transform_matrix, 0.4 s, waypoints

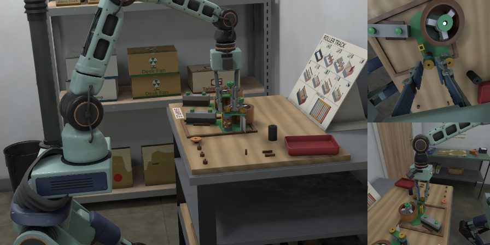R 489 144 110, 1 0 -100, 100 -7 1, 32. Base. Camera 160 -1558 614, 10 95 -31, 99 -12 -5
matrix: 0.071 0.997 0.006 0.489 0.997 -0.071 0.004 0.144 0.004 0.006 -1.000 0.110; gripper: 0.032
base: 0.000 0.000 0.000

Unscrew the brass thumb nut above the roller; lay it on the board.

matrix: 0.811 0.585 0.005 0.489 0.585 -0.811 -0.002 0.144 0.003 0.005 -1.000 0.110
